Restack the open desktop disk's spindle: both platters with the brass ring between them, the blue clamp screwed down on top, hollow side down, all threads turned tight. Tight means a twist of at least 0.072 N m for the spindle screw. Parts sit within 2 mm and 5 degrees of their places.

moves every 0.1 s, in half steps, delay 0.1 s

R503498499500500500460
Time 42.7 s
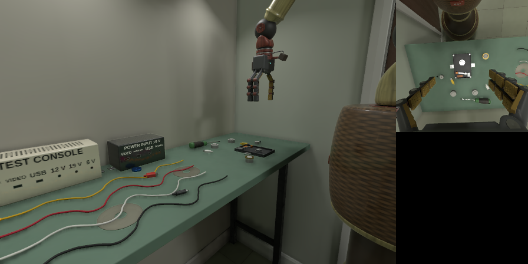C511 R568511458501600500428500431132e620367406

R497500497500500500460
R488504493500500500460
R469512485500498500500
R448522473499496502460
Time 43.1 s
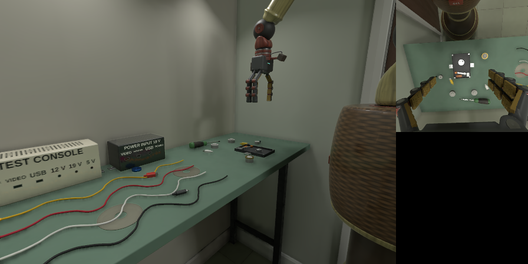C511 R565513456501600500428501431124e617368407

R432528465499496502460
R421534459499496502460
R414536456499496502463
R412536456499496502500
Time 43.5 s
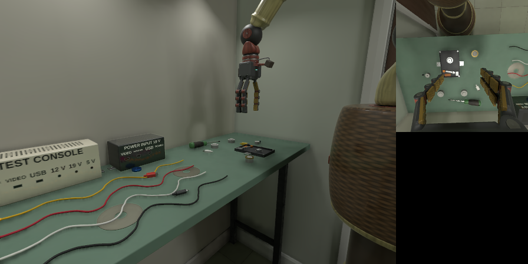C511 R548521448501600500430501429088e605373408

R414534456501496503500
R416536457501496503500
R416536457499494504500
R413536458
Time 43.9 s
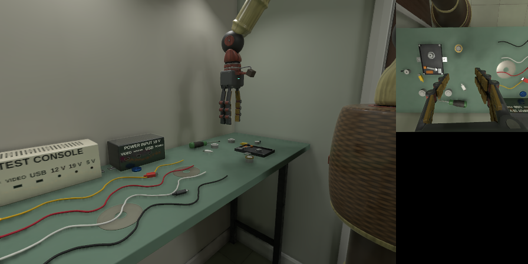C511 R529529438501600500432501426070e591381408

R413536458499496502500
R414536456499496502500
R414534456499494504500
R413534458
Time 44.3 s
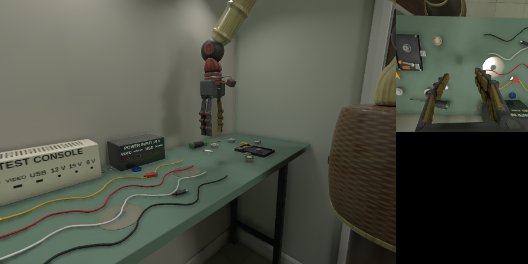C511 R510538429501600500435501424070e577390405

R413536458501496504500
R413538458501496503500
R417540458499496502500
R424542462499496502500
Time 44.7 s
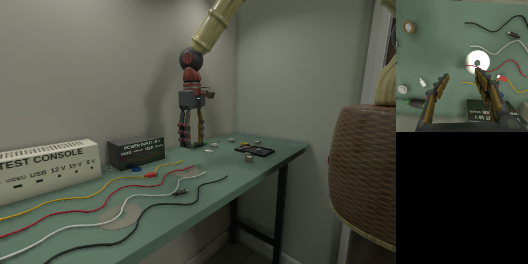C511 R492547419501600500437501422070e563402402

R439544469499496504500
R453542477
R471538485
R486528493
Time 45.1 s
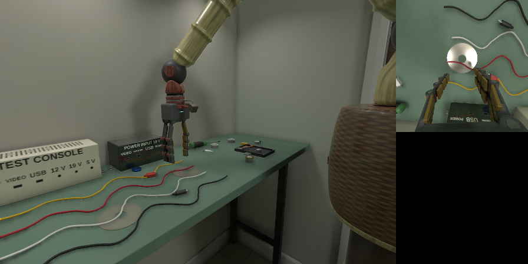C511 R481557414501600500438500421070e555413399

R496518499
R500508500
R502502501
hold
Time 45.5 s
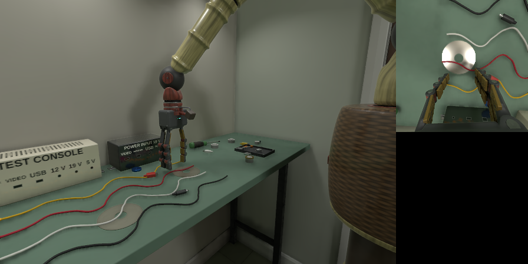C511 R480560414500600500438500421070e553416399

hold
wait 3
R504492499
R506492500
hold
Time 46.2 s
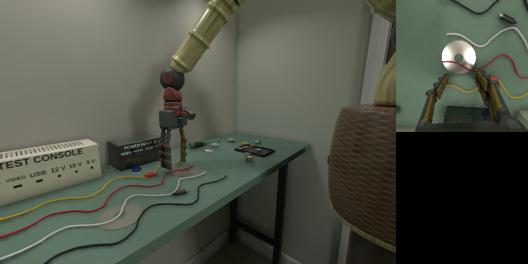C511 R480560414500600500438500421070e554415399

hold
hold
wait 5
R502500501
R501510503
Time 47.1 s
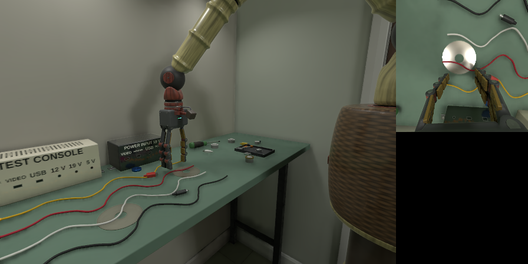C511 R480560414500600500438500421070e554415400

R501520504
R501520503
R502514501
R505504498
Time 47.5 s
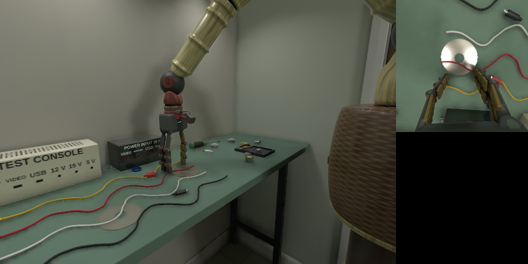C511 R480564414500600500438500421070e552419400

R509504493
R517502487
R528502476
R539502463
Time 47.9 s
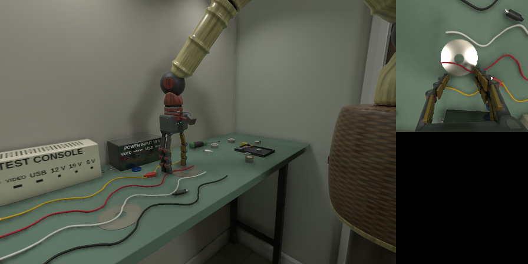C511 R481564413500600500438500421070e553417399

R548502456
R552502451
R552502451
R552502451
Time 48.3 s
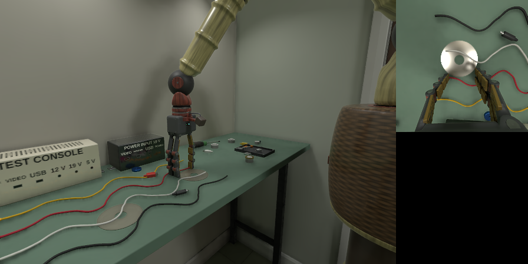C511 R490564404500600500438500421070e556412394

R552504451
R552504451
R552502451
R554502451
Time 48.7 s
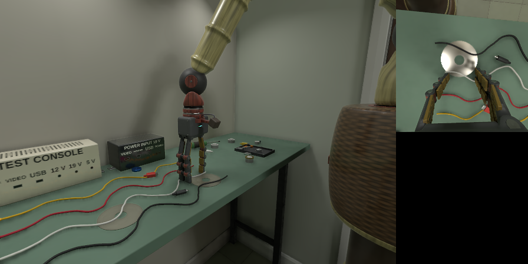C511 R499564394500600500438500421070e560407388

R549502454
R545502459
R537502467
R530502475
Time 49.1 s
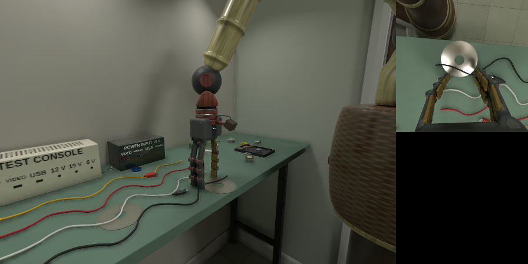C511 R508564385499600500438500421070e563404383

R525502479
R518502485
R514502490
R511500493
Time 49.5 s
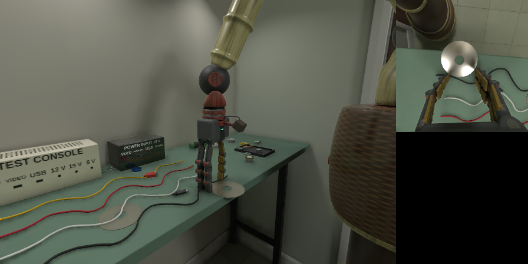C511 R512564382500600500438500421070e565403382

hold
hold
R511500493
R515500488
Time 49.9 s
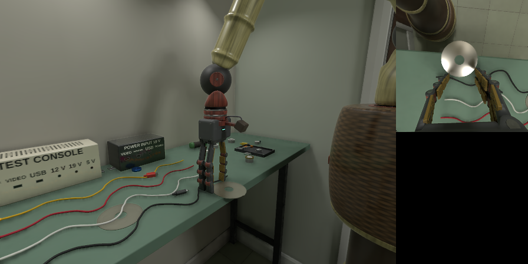C511 R512564381500600500438500421070e565403381

R515500488
hold
R504490499
R504482501500500500532
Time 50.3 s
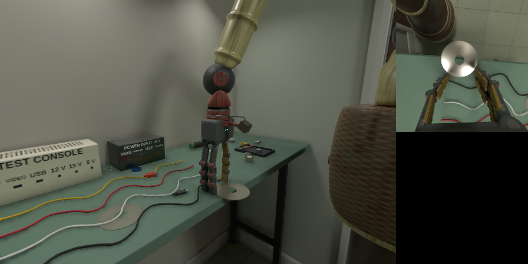C511 R514564380500600500438500421070e566402380

R508482496
R519490488
R535496474
R546498468
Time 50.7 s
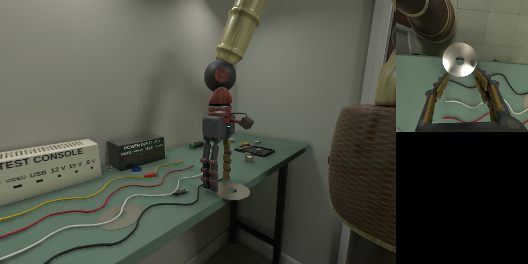C511 R517561378500600500438500421070e568400379

R549498464
R543496469
R534496476
R527498484
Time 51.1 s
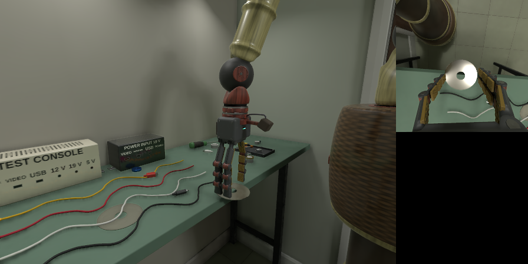C511 R526561371500600500438500421097e572397375

R514498490
R508496495
hold
R504496499
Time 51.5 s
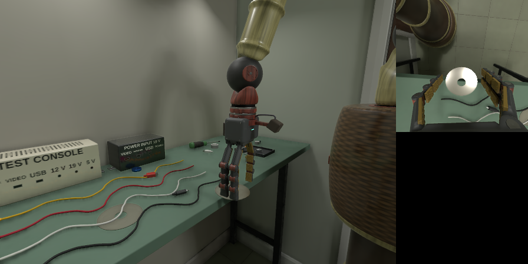C511 R528562369500600500438500421102e572397374

hold
hold
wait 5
R503504499
R502510501
